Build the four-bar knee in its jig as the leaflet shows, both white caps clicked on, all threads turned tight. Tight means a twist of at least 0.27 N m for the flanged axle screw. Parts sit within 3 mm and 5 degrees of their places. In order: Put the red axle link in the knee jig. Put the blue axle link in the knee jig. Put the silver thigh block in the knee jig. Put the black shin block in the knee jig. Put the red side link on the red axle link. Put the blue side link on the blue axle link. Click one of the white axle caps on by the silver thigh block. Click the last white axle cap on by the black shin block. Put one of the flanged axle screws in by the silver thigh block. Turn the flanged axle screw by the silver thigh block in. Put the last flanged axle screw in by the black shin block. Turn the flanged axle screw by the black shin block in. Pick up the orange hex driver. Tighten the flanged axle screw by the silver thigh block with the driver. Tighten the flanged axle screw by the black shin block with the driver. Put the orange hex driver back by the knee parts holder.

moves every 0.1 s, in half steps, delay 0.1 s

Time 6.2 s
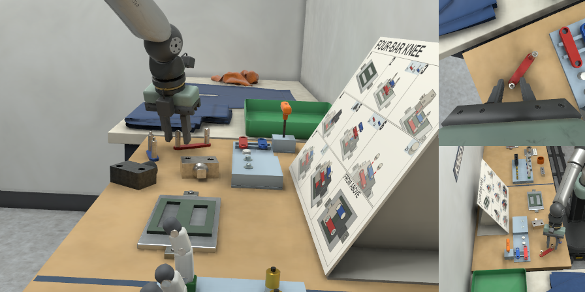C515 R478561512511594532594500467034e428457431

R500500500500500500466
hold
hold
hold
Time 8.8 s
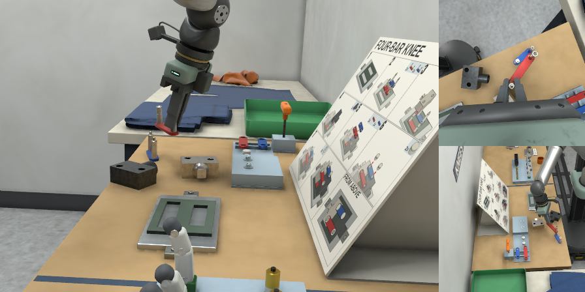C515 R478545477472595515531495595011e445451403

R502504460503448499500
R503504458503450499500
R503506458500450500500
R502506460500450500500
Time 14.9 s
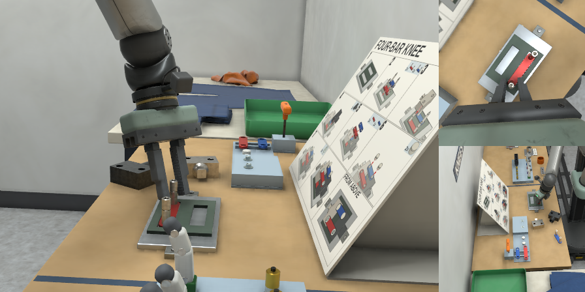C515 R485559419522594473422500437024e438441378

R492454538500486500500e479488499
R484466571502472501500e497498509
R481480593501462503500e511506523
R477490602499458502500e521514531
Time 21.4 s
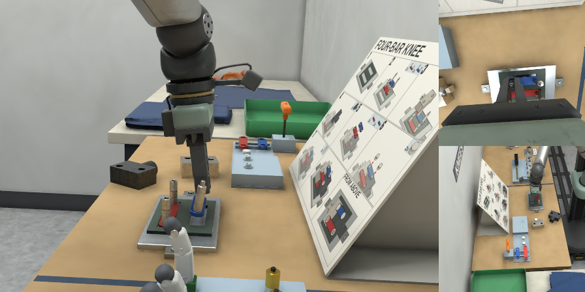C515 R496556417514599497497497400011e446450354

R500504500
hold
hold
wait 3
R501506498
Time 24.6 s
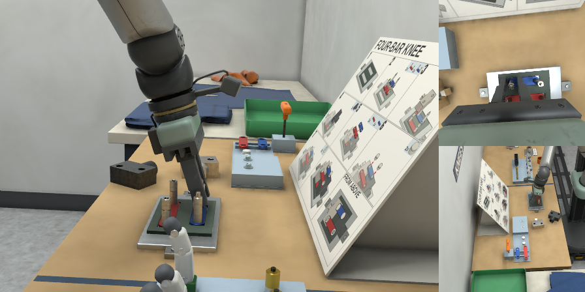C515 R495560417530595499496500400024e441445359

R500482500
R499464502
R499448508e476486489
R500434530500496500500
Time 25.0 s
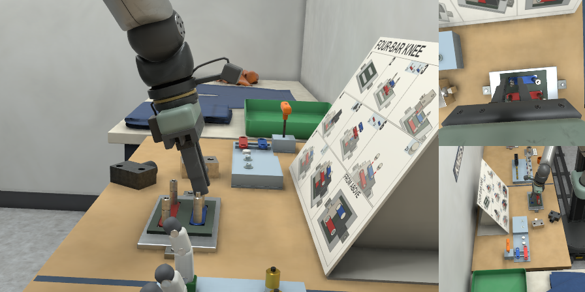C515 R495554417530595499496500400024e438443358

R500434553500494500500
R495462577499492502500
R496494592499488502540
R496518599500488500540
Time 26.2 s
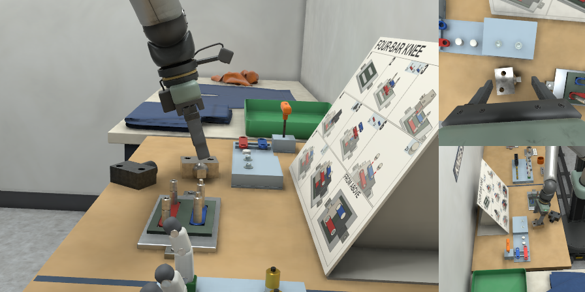C515 R493553462529596504514500401085e454455382

R499502508
R500502504
hold
R499500502
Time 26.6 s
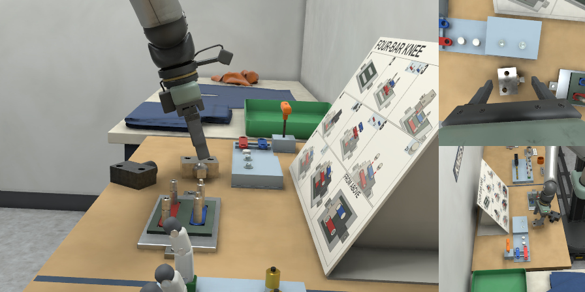C515 R493553464529596504515500401085e455456384

hold
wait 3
R500514500500498500500
R500530500
R499538502
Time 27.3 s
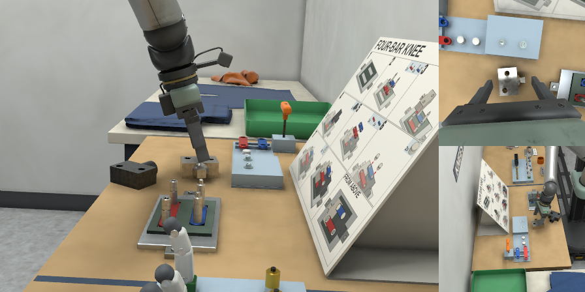C515 R493554464529596505516500401085e455456384

R497538501
R498530499e513514505
R501520498e510512502
hold
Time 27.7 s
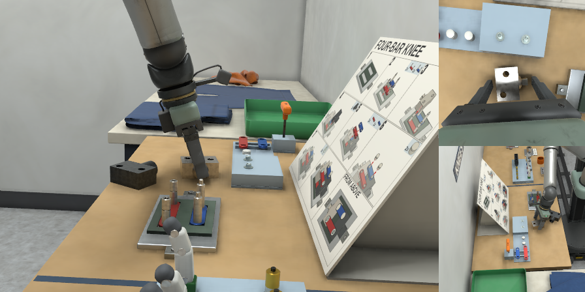C515 R493563464529596505516500401085e458459386

hold
R500500500500500500460
R500500500500500500460
R500500500500500500460
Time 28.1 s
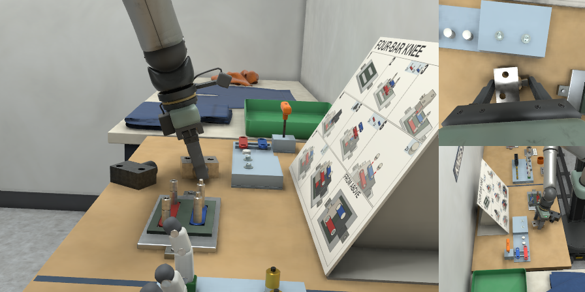C515 R493563464529596504516500401073e458460386

R500500500500500500490
R500500500500500500490
R500500500500500500490
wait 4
R500482496500508500500
R499466491500518500500
R499462485501530498500
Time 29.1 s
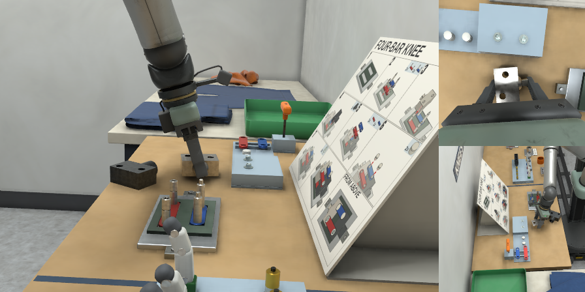C515 R493562464529596504514500401065e458459386

R501468479501542498500
R500476477500548500500e485486505
R498484476500550500500
R499490474500550500500
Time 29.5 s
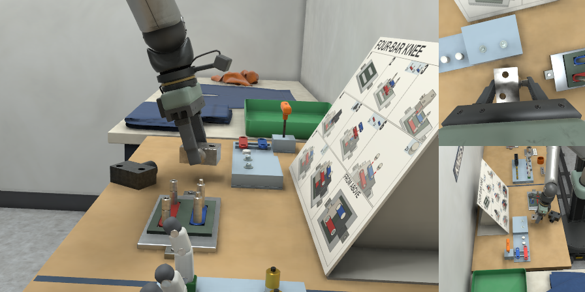C515 R493555459529596494479500402065e453454387

R499490474500548500500
R499492474500548500500
R498492476500550500500
R498492476500550500500e499500504
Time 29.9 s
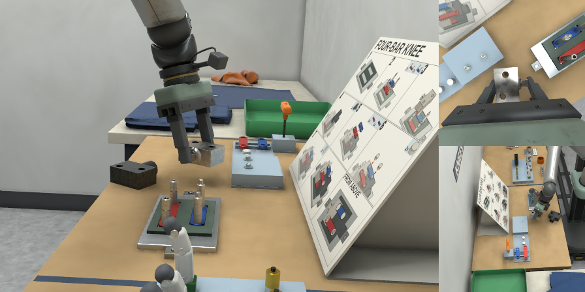C515 R492553453524596484444500417065e451452389

R498492478500548500500
R498492476500548500500
R498492478500550500500
R496492477500550500500
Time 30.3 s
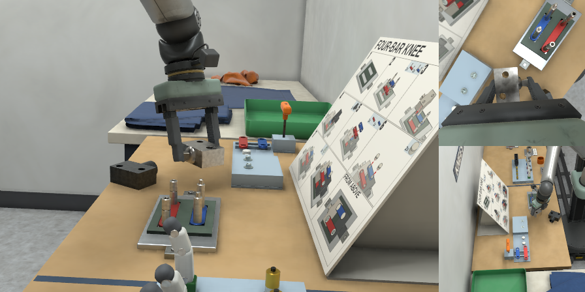C515 R492552448518596477420500440065e450452390

R496494475500548500500
R498492478500548500500
R498492478500550500500e504500495
R496492477500550500500
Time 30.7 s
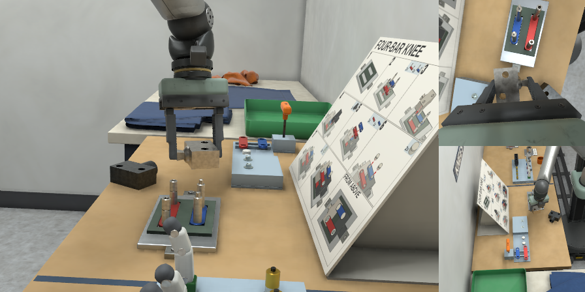C515 R491551443508596472403500475065e449451390

R496492477500548500500
R497492480500548500500
R497492480500550500500
R497492480500550500500
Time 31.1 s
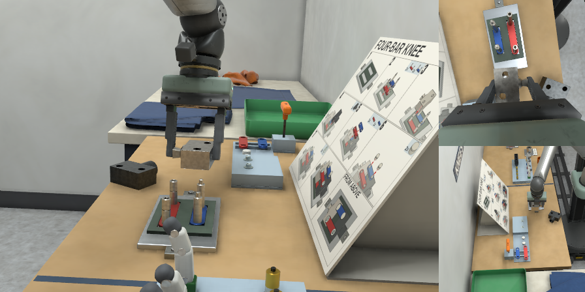C515 R490549438497596471401500513065e449450389

R497492480500548500500
R497494480499548502500e499500485
R497492480499550502500e500498483
R499492480500550500500e495494485
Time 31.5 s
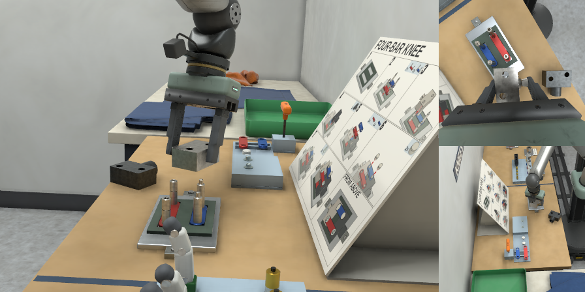C515 R490548434486596475413500549065e448449386

R498492482500548500500
R496492482500548500500
R499492480500550500500
R498492482500548500500
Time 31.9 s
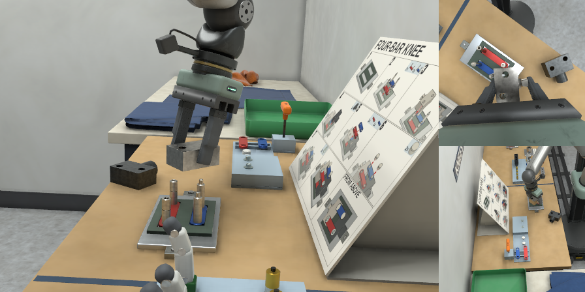C515 R489546429476596483442500581065e446448383

R498492482500548500500
R499492480500548500500
R501494481500548500500e490490481
R499496485500542500500
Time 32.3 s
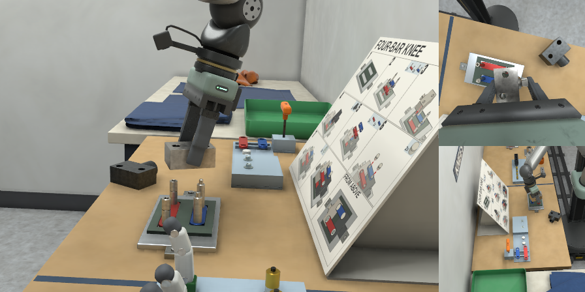C515 R489545425472596494476500597065e443445381

R499498487500534500500
R501502492500524500500
R502504494500516500500
R500506496500510500500
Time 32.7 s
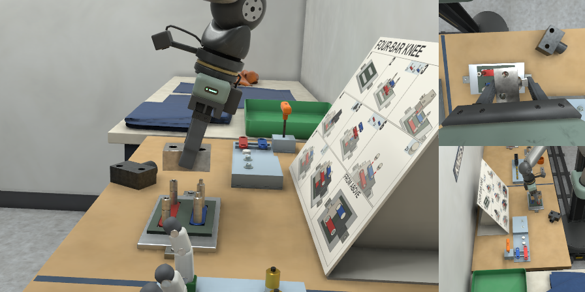C515 R489546422471596500500499600065e441443378

R499506497500506500500
R501506498
hold
hold
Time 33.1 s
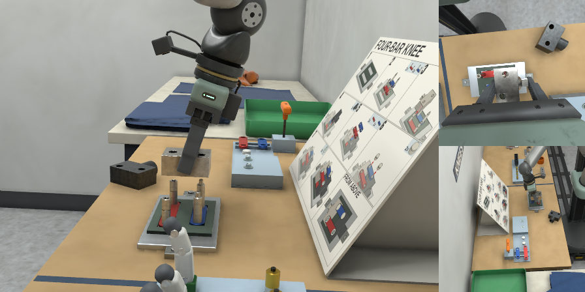C515 R489547422471596502504499600065e442444378

hold
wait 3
R501508503499500502500
R501516503
R502516501499500502500
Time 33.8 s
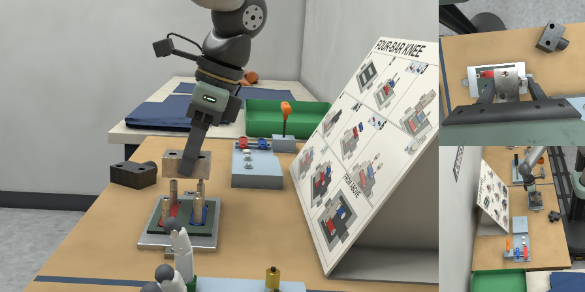C515 R489549422471596501504500600065e442444378

R500512500
R500510500
R500506500
R500504500
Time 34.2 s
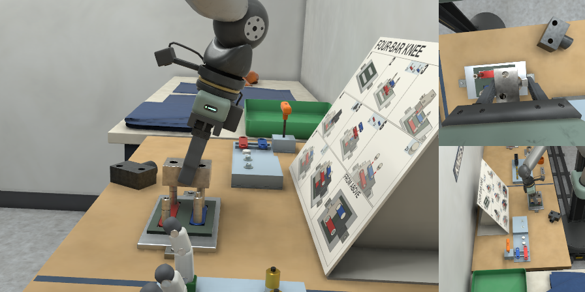C515 R489551422470595501504500600065e444446378

hold
hold
hold
R500512500
R500524500
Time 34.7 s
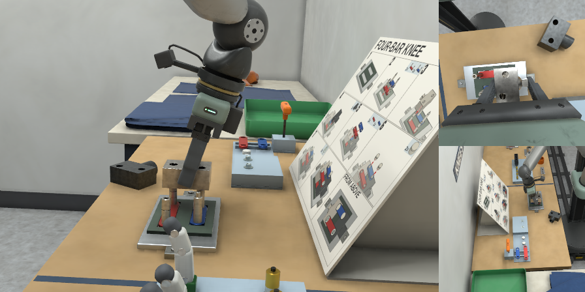C515 R489552422470595501504500600065e445446378

R500528500
R500526500
R500520500
R500514500500500500510
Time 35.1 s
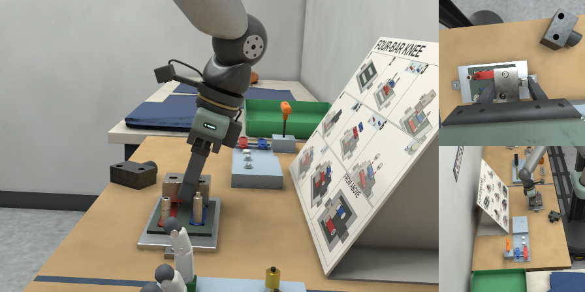C515 R489558422470595501504500600065e447448379

hold
hold
R500500500
hold
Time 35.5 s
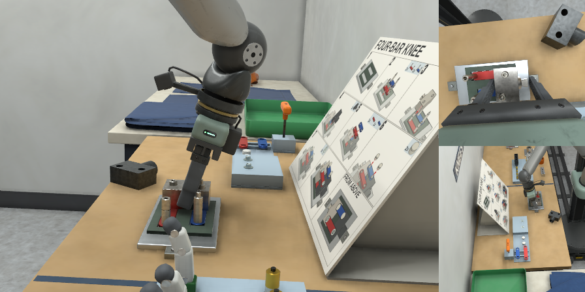C515 R489560422470595501504500600075e448449379

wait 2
R500492500e498498493
R499482502e493494491
R497464503501502498500
R491448512499506497500
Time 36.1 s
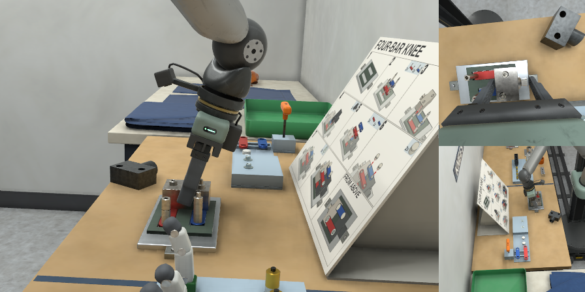C515 R489558422470595501504500600075e448448378

R475446533499516491500
R460458558499526485517
R448484570496532482500
R444510575494536481500
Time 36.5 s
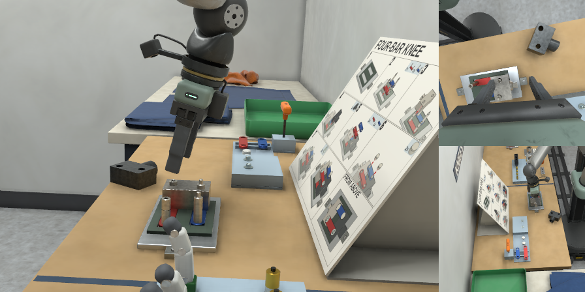C515 R485548427475597503513500599075e437441381

R444522575494536481500
R448522570494534483500
R458518557495528485500
R468514541495522490500e486498527
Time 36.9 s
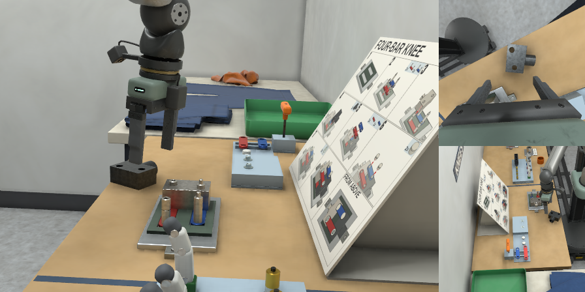C515 R472551446492600503542500591092e428437391

R480508527496514492500e494500517
R487506519498508495500
R490504511499506497500
R495502507498504499500
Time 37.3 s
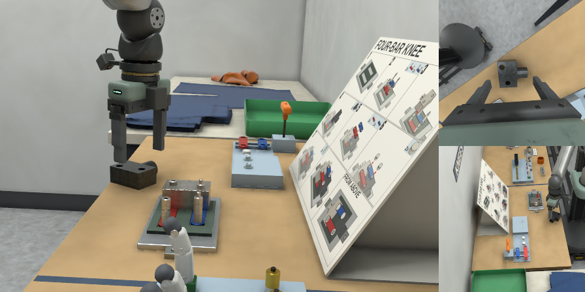C515 R466553453499600501552500585092e425437396

R497502503
R497502503
hold
hold
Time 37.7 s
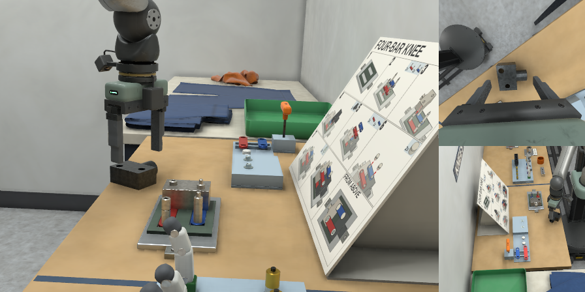C515 R465554454500600500554500584092e425437397

hold
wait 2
R502514501500502500500
R502528501
R502536501
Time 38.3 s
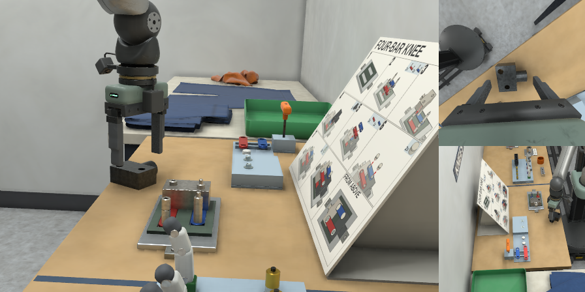C515 R465556454500600500554500584092e426438397

R500536500
R499530502
R500518500
R500508500
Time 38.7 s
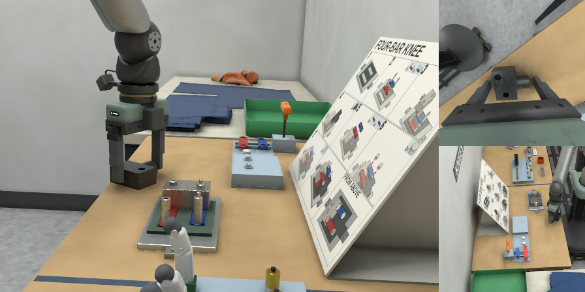C515 R465562454500600500554500584092e429440401

R500502500
hold
R501500498500500500460
R500500500500500500460
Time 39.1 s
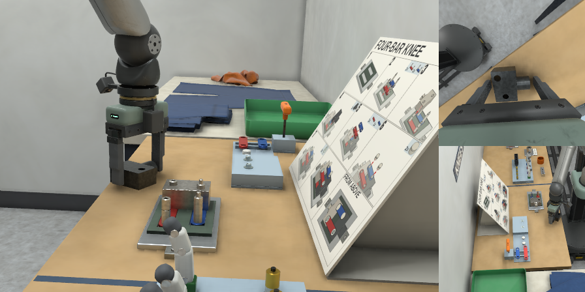C515 R465563454500600500554500584089e430441401

R500500500500500500460
R500500500500500500490
R500500500500500500490
R500500500500500500490
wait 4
R501478498500496500500
R502456494500488500500
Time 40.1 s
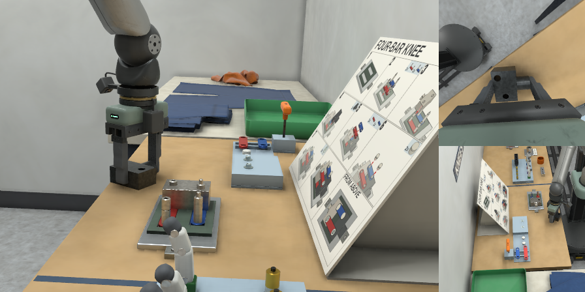C515 R465563454500600500554501584072e430441401

R507448486501474498500
R510452478500460500500
R510464474500452500500
R512476474500450500500e498492470
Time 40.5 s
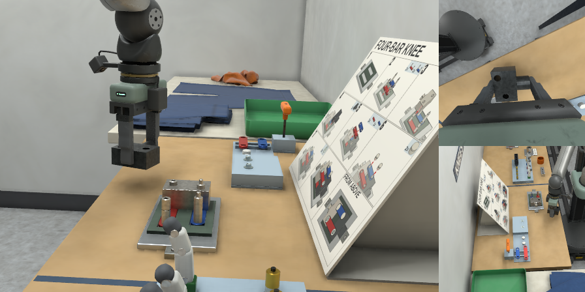C515 R467552450500600500533500594072e425437395

R512484474500450500500e504496472
R512488473500452500500
R510492474500452500500
R510494474497450501500
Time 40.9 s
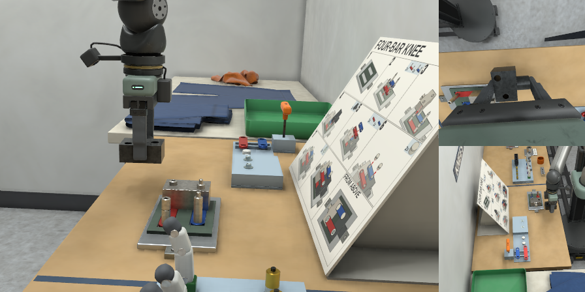C515 R470549444500600501495499600072e425435389

R510496472497450501500
R510496474500450500500
R510496474500452500500
R512494474500452500500
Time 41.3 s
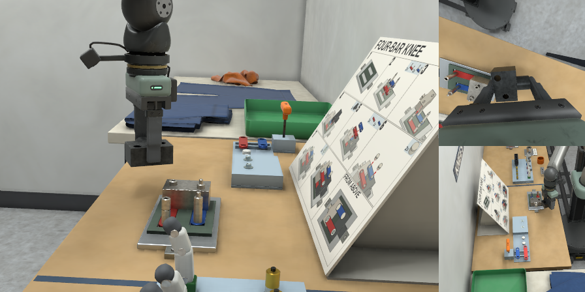C515 R472549438500600500458500591072e425435385

R512496473500450500500e505500476
R510496472500450500500e505502474
R510496474500452500500
R511496476500452500500
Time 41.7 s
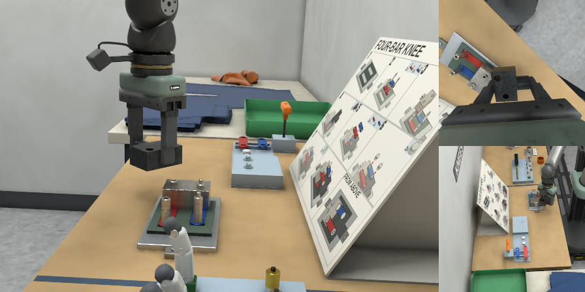C515 R474548432500600500427500568072e426435380

R512496474498450499500
R512496473498450499500
R510496474500450500500
R510496474500452500500
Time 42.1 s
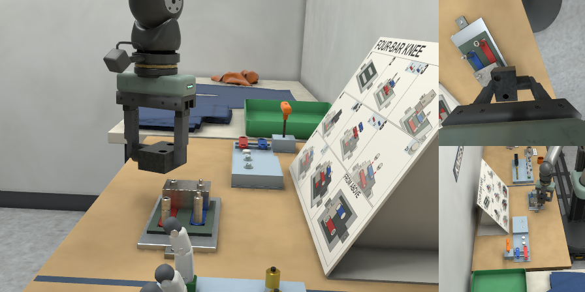C515 R477547427500600499407500536072e426435376

R510496474500452500500e503502474
R512496473500450500500
R512496473500450500500
R510496474500452500500
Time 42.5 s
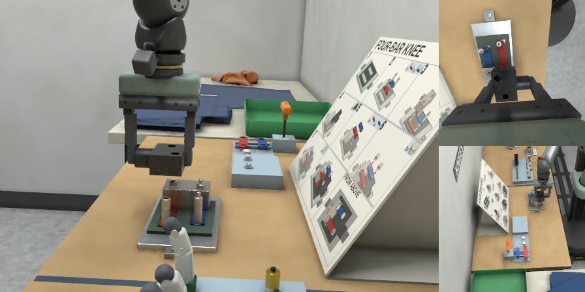C515 R479547421500600500400500498072e427435370

R510496474500452500500
R512496474500450500500
R512496474501450498500
R512496474501452498500e505506470
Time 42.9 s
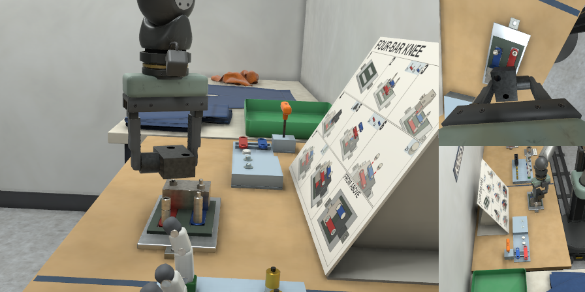C515 R482546415500600500408500461072e427436366

R510496472500452500500
R512496473500450500500
R512496474500450500500
R512496474500452500500
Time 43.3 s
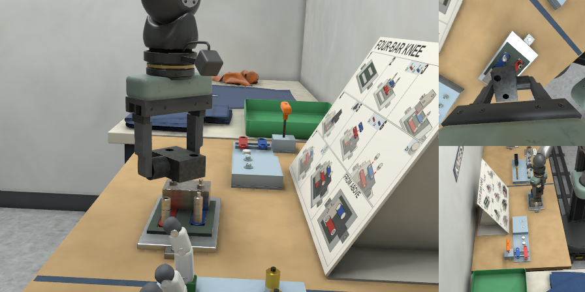C515 R484546409500600500429500429072e428437359

R510496474500452500500
R510496474500450500500
R512496474500450500500
R512496474500452500500
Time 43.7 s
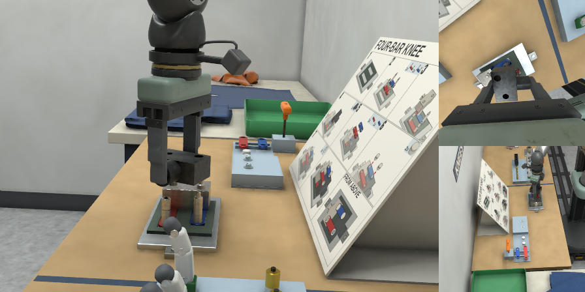C515 R486545404500600500457500410072e429439352

R508498477500460500500e506516466
R507500481500466500500
R505504487500474500500
R503508492500484500500
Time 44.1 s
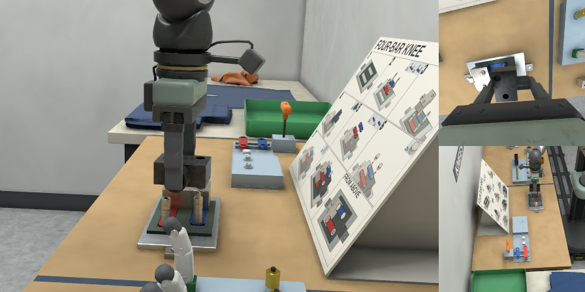C515 R488545399500600500487500401072e430442345

R501508496500492500500
R501508498500496500500
R501506498
hold
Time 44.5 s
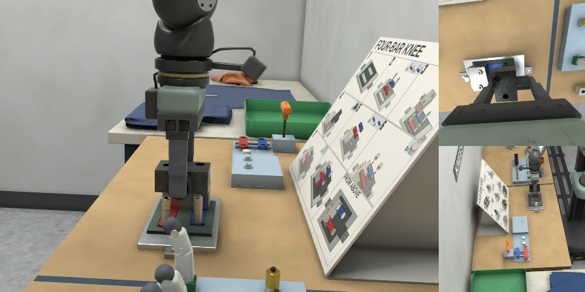C515 R489547397500600500496500400072e432443343

hold
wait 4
R498508499500498500500
R498516499
R498516499
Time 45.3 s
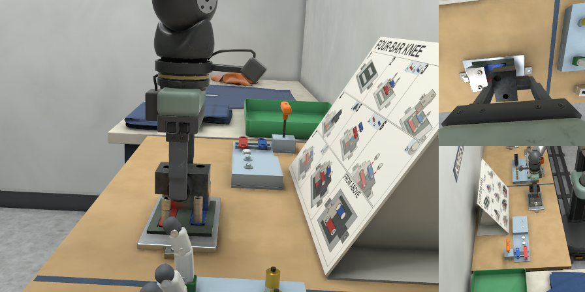C515 R489548397500600500497500400072e432444343

R498512499
R500508500
R500506500
R500504500
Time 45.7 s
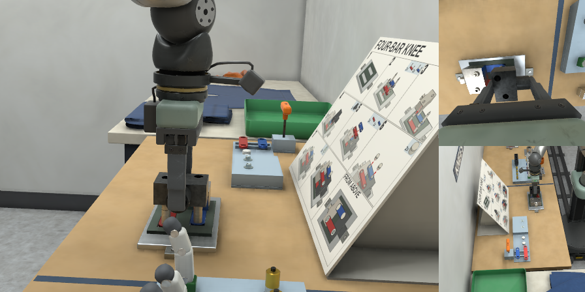C515 R489551397500600500497500400072e434445343

R500502500
hold
hold
hold
R500510500
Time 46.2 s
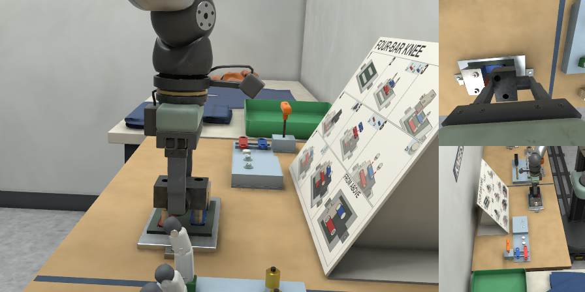C515 R489552397500600500497500400072e434445343

R500524500
R500530500
R500526500
R500520500
